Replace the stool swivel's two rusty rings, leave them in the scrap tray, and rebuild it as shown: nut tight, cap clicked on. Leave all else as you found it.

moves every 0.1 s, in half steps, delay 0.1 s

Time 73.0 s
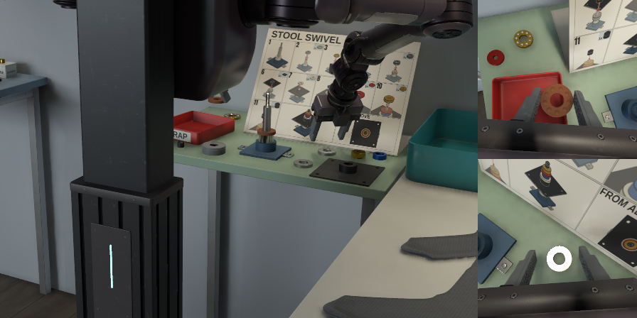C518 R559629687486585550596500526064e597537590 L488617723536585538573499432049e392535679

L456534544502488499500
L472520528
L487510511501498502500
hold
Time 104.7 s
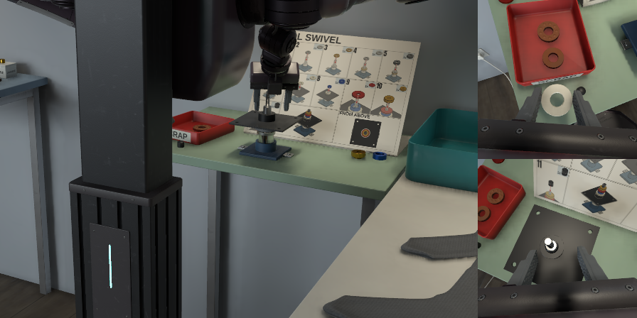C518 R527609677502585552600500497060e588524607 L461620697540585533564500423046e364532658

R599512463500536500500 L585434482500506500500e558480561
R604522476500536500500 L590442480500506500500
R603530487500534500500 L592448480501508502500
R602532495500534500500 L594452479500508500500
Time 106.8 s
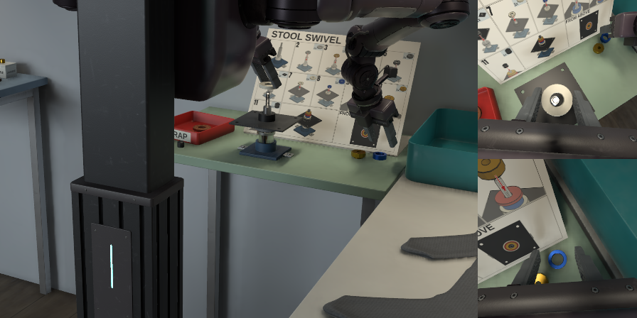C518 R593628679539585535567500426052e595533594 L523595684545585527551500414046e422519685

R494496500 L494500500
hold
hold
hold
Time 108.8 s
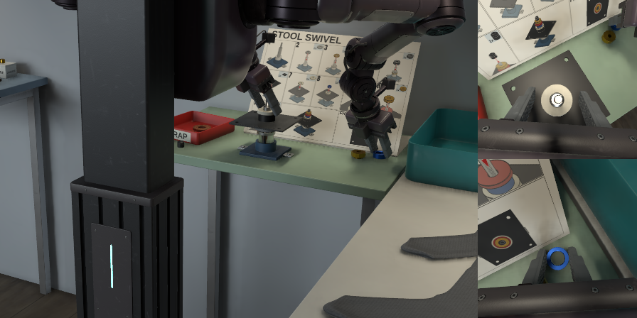C518 R593634679539585535567500426033e595536596 L522611684545585527551500414066e423528686

R471446501500484500500 L453482505
R447434505500472500500 L426488518
R427430508500466500500 L415498543e411494487
R416436507500464500500 L419506567499500498494e411498481
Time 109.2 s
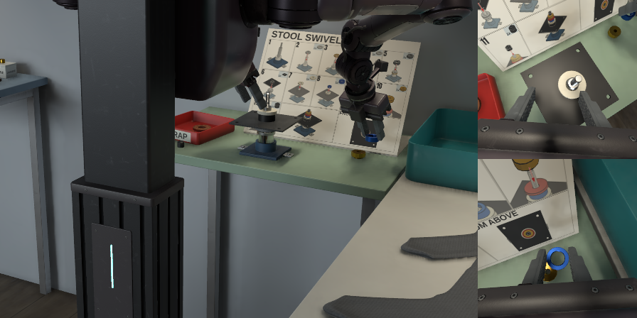C518 R582621680532585542579500439033e596529593 L509608689545585527551500414066e408526684

R411444506500464500500 L431512582e426506480
R410446509500466500500 L437516591e443506481
R408448510500466500500 L443520593
R407452506500464500500 L447520594
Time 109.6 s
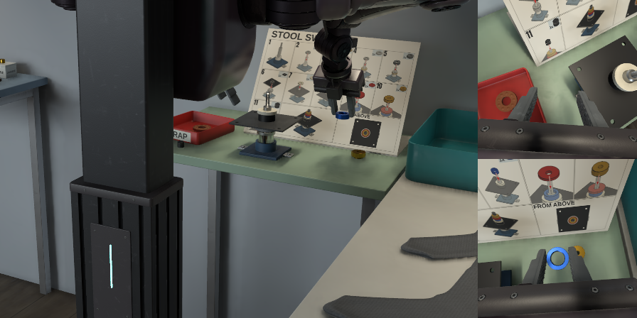C518 R563609682520585549593500463033e595524595 L495612709545585526551500414060e393527680

R407454506500464500500e485474526 L451520592
R405454505500464500500 L454520596
R403458505500464500500 L458522596
R403462505500464500500 L463524597
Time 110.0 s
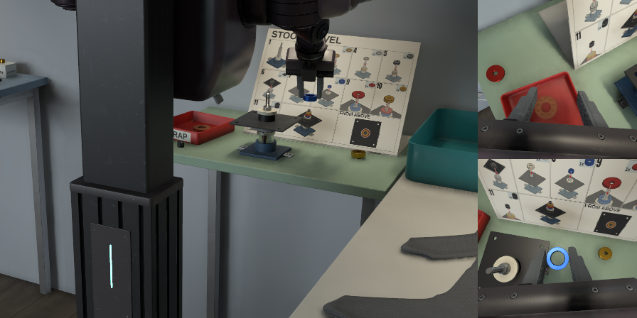C518 R542599684506585552599500490033e592519601 L485617730545585526551499414060e392529679

R405466506500466500500 L465526598
R411472505500468500500 L470528599
R433488501501476502500 L477530596
R460500499501486502500 L487530589
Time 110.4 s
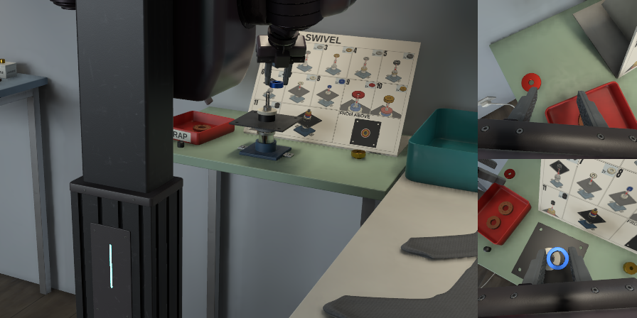C518 R523594685494585552599499513033e587517608 L478624753545585526551499414060e401533682

R482502497501492502500 L501526565
L509518539
L507508515
hold
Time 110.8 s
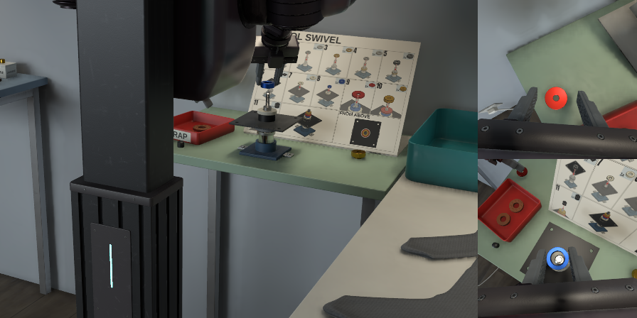C518 R521595686491585552599500516033e586517609 L479629763545585526551499414060e411538684

hold
hold
hold
hold
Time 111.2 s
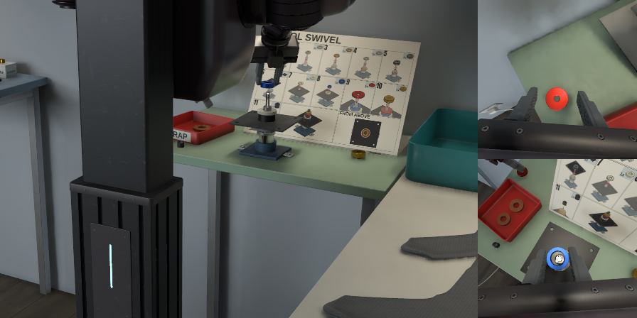C518 R521594686491585552599500516033e586517609 L479629763545585526551500414060e411538684

R503500497 L503498497
R503502497
R503500497
hold
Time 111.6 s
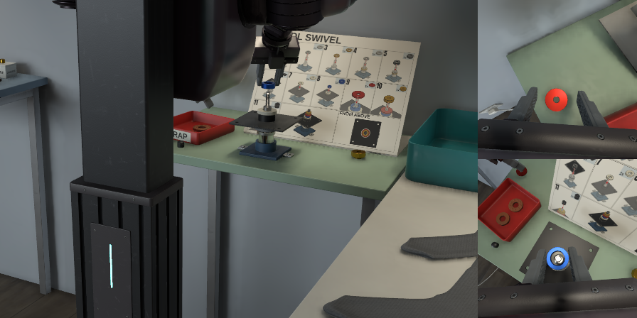C518 R521595685491585552599500516033e587518608 L479629763545585526551500414060e411538684

hold
hold
R499512498e496500506 L501504496
R499528496 L501514496
R499546496 L501524497
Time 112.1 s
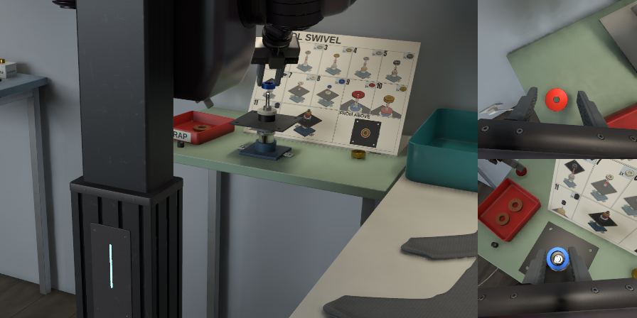C518 R521597686491585552599500516033e586518609 L479630763545585526551500414060e412539684

R501556497500500500500 L501528497
R501548497 L501524497
R501530496500500500519 L501516496500500500472
R501514496 L499506496
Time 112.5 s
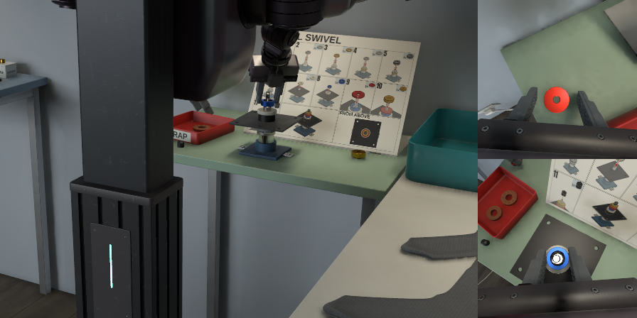C518 R521607686492585552599500516033e586524610 L480636763545585526551500414060e414542684

R499506498 L499502496
hold
hold
R501498497
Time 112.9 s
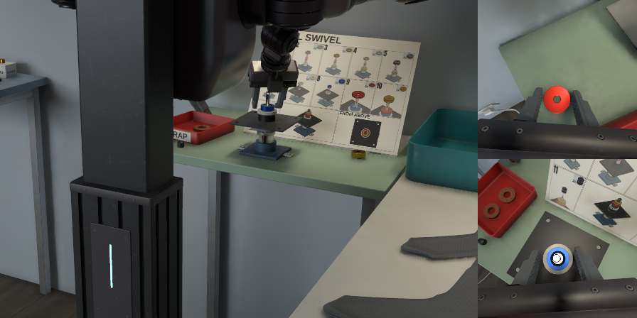C518 R521609685492585552599500516052e586524611 L479637763545585526551499414040e414543684

R501496496
R501488496
R503478491497500499500 L501496496502500499490
R516482467491498499500 L501494496
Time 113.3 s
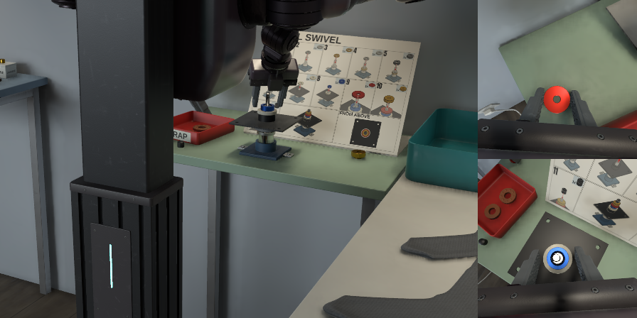C518 R521607685492586551599500516052e586523610 L480637763545585527551500414039e414542684

R533494447487494498500 L499488496
R560508446482492496500 L501476496
R582522456477492495500e525494456 L505462490
R592534473477490495500e520498464 L517448469
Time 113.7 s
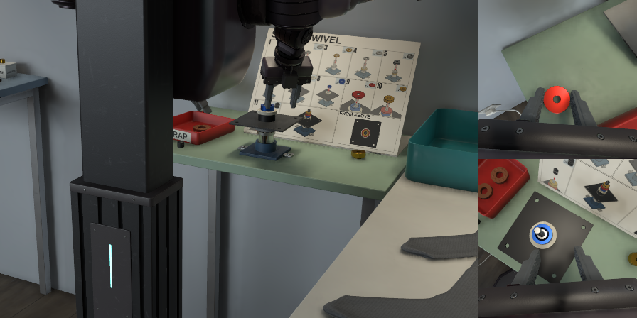C518 R533608674492592539598500521052e592521601 L480632762546585527551500414039e412540684

R593538488477490495500e508504485 L528438446
R592540497477490493500e501506502 L537438428e468460498
R592540503477492493500e493506517 L542442418498500501500e476462497
R591542507477492493500e485506530 L547448413e487470498
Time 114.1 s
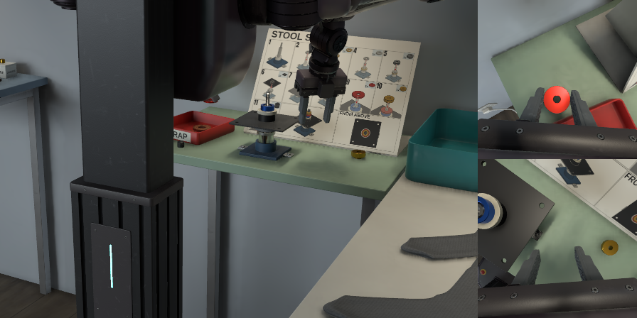C518 R554617674494598521596500529052e593522599 L488619748545585527551500414039e403531683

R590542510478490492500 L549452412
R585542514478490492500 L549454412
R578538514480492492500 L548454410
R557528513487494492500 L548458410
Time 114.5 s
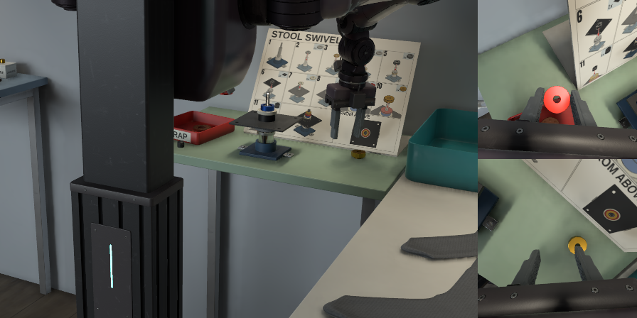C518 R573627677498600504594501535052e588524608 L498609729545585527551500414039e401526682

R536516507492496494500 L549460408
R517506501 L549460408
L549462408
R499498498 L551466407e549478509
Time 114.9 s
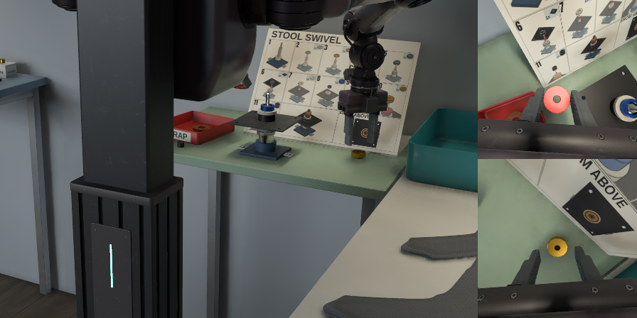C518 R578629678500600500593500537052e586525611 L509600709545585527551500414039e405523683

L550468410
L548472410
L545480413
L535490435
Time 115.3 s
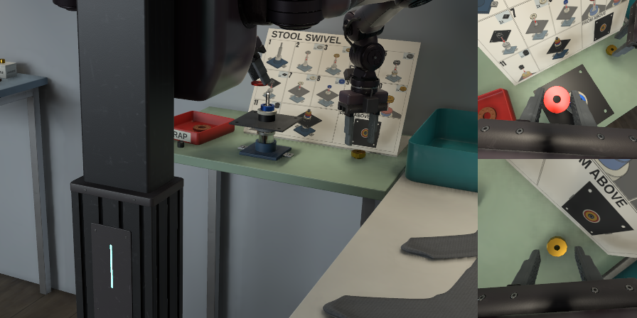C518 R578629678500600500593500537052e586525611 L520595689545585527551500414039e418518685

L522502459
L508504480
hold
hold
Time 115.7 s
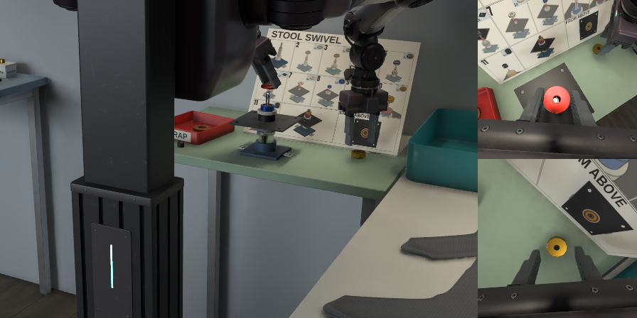C518 R578629678500600500593500537052e586525611 L523595684545585527551500414039e422519685

hold
hold
R495498497 L495498497
hold
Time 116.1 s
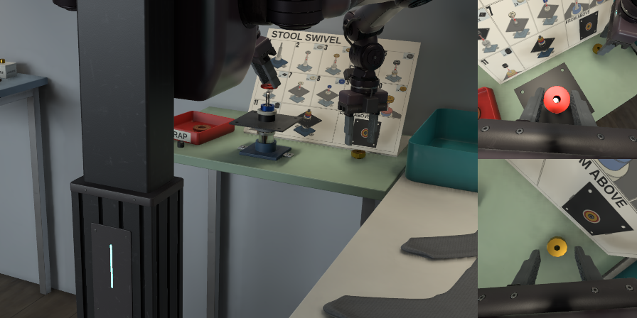C518 R578629678500600500593500537052e586525611 L523595684545585526551500414039e422519685

hold
hold
R499514498 L498508501
R499530498 L498514501
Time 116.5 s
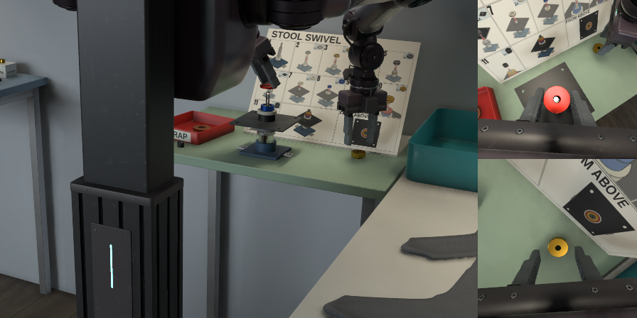C518 R578631678500600500593500537052e585526612 L523596684545585526551500414039e422519685

R499536498 L498518501
R499530498498500501472 L497518499
R497516499 L497526497502500499500
R497506499 L497538499
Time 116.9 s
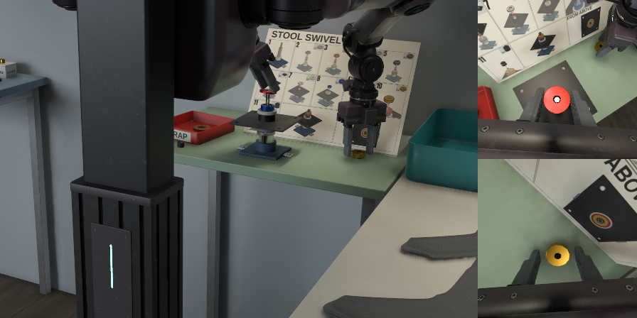C518 R578637678499600499593501537052e584530614 L523601684545585527551500414039e422522685

R499500498 L497532499
L497522499500500500521
L497512499
hold
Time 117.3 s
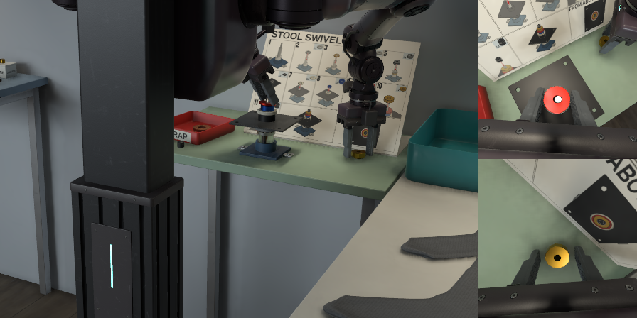C518 R578637678499600500593501537039e584530613 L523606684545585527551500414040e423525686

hold
hold
R497496499
R497490499
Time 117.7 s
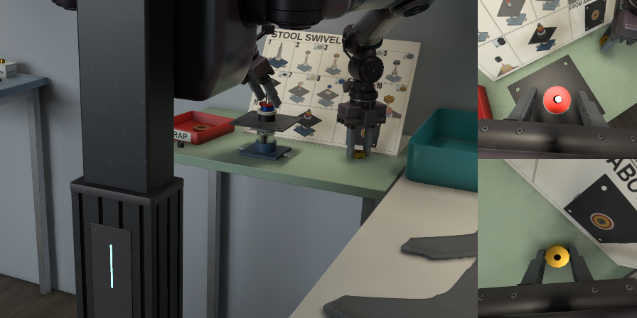C518 R578637678500600499593501537035e584530613 L523606684545585527551500414060e423525686

R497476499 L490490495499500503500
R496460499 L478484492497496505476
R481436500502496499500 L449490494495490510500
R464418499499492498500 L418504494489486516500e470486498
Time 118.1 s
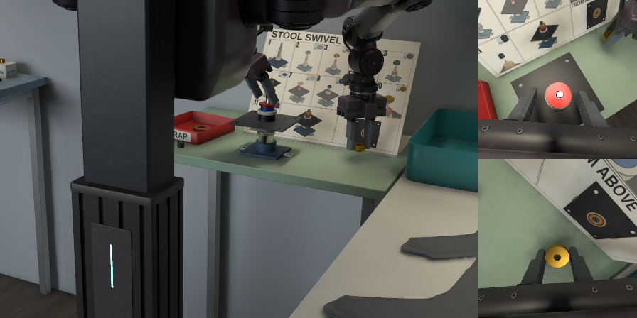C518 R577629678500600500592500538035e585525612 L518605684540588526554501416060e421523685

R444414504499492498500 L399518502485482520500e461490496
R428420505500492500500 L394530510484480520500
R420428506498490501500 L397538513482480521500
R414436508498490501500e469466527 L401544514482480521500
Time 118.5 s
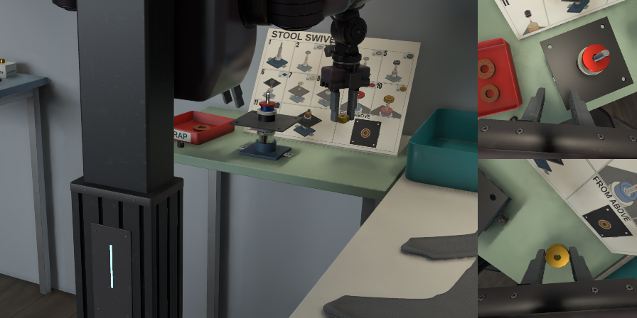C518 R562611679500600500590500544035e583517613 L495611685523595520566500425036e410523684

R410444507500492500500e461458530 L404548515482480521500
R408448508500492500500e454456532 L408550514481482519500
R405452506500492500500e452464533 L413552512481482519500
R403456507500490500500e445460531 L424552513482482516500
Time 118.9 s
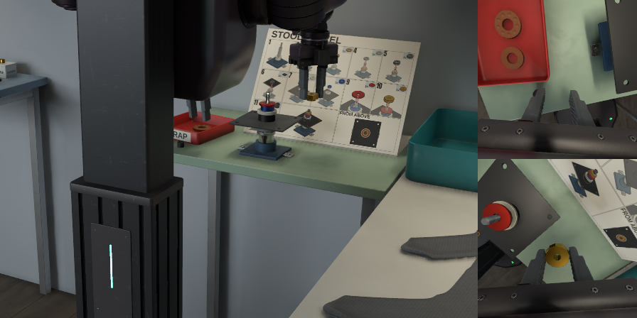C518 R542600682501600500587500550035e574507619 L475622689507600507576500435036e402526683

R405466506500490500500e442472534 L448544509487486511500
R410476507500492500500e446486533 L472532503492492507500
R434490503501494502500 L489516499
R462504500
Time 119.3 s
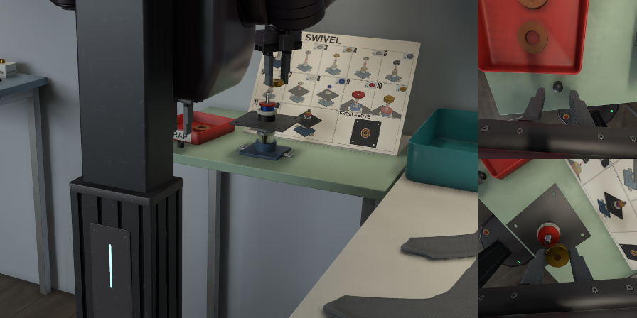C518 R523595684501600500583500556035e564503625 L467630691501600500580500440036e401529682

R485506499 L503498497501500502500
hold
R501498497
hold
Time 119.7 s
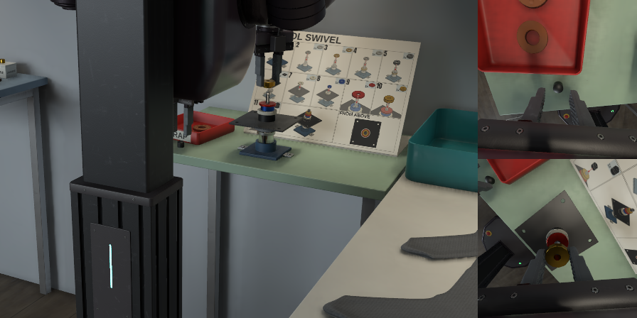C518 R521596684500600500583500556035e563503626 L468630691500600500580500441036e401529683

hold
hold
L503498497
R503500497
hold
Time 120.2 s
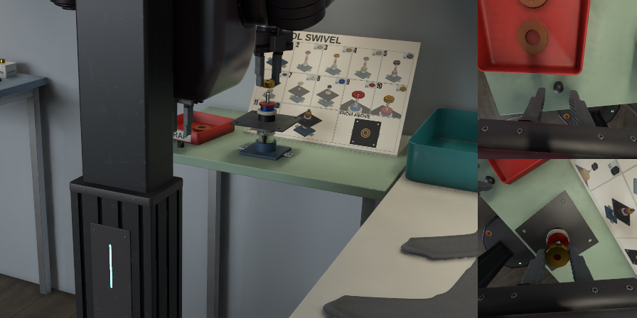C518 R521596684500600500583500556035e563503626 L468630690500600500580500440036e402529683

R503498495 L501498497
hold
hold
R501504497 L501514497
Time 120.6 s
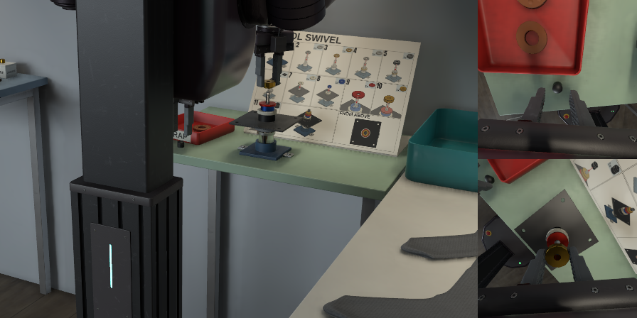C518 R521596684500600500583500556035e563503626 L468630690500600500580500440036e402529683

R503512497 L501530497
R503516495 L499534498
R501516496 L499528498500500500464
R499520498 L501516497
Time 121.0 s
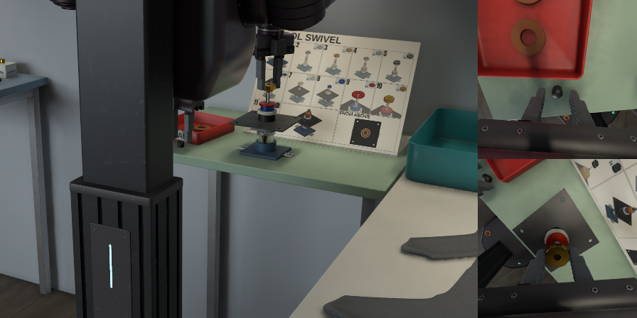C518 R521599683500600500583500556035e563505626 L468636691500600500580500440036e403533683

R501526497 L501506497
R501524496500498500500 L501500497
R501520496
hold
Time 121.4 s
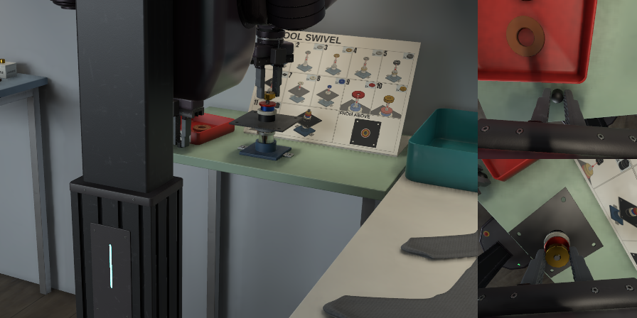C518 R521604683500600500583500556035e563508627 L468638690500600500580500440017e403533683

hold
hold
hold
L499496498
L499490498
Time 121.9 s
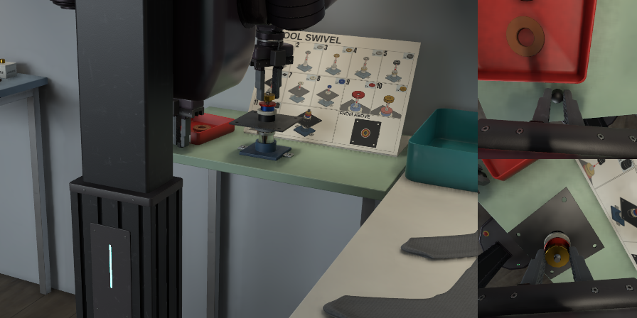C518 R521604683500600500583500556035e563508628 L468637690500600500580500440017e403533683

L501478497
L503466501
L501444515500502500500
L498426526500506500500
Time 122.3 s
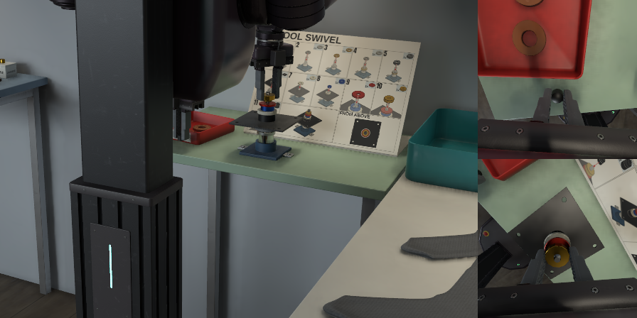C518 R521604683500600500583500556035e563508628 L468630692500600500580500440017e402530683

L500414538500508500500e497446497
L500414544500508500500e505436496
L501416546500508500500e511434494
L498424543500508500500e515442493
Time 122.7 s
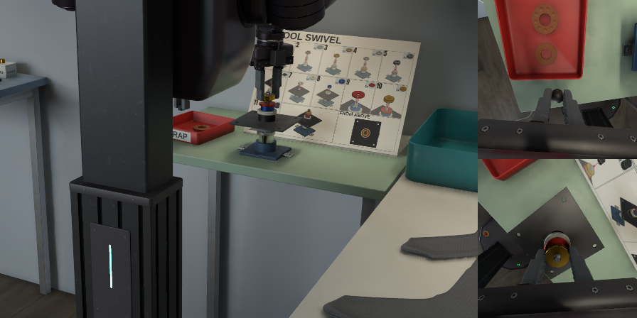C518 R521604683500600500583500556035e563508628 L468611701501600500576500435017e401517681

L499444534e513464496
L501464521501502502500
L501482508
hold
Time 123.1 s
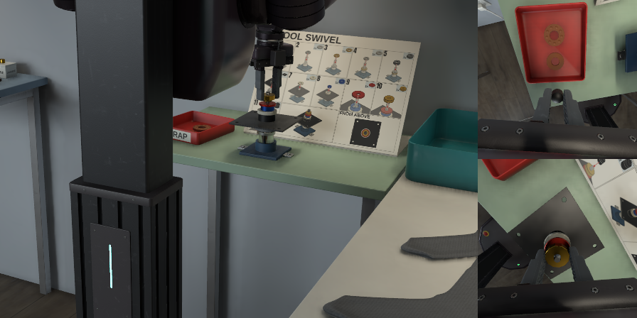C518 R521604683500600500583500556035e563508628 L467602707500600500574500433017e402511680

hold
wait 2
R501506497500516500500
R501506497500534500500
R501506497500564500500
